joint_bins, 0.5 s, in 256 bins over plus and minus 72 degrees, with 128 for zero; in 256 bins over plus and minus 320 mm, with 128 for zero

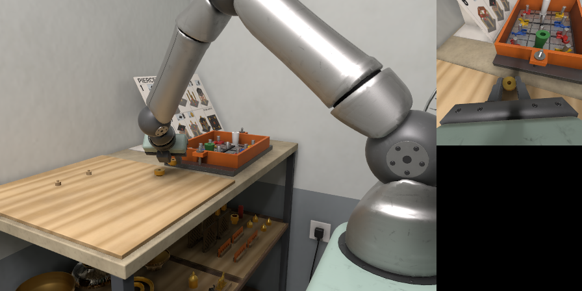R joints 3 44 -9 100 -79 36 -52, 632 -247 44, 28 -71 -65, -93 -37 0, 27. Torso joints 475. Base. Camera 52 559 328, 46 -86 -24, -88 -47 1

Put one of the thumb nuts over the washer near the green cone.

134 108 123 144 124 122 121 39 128 128 128 128
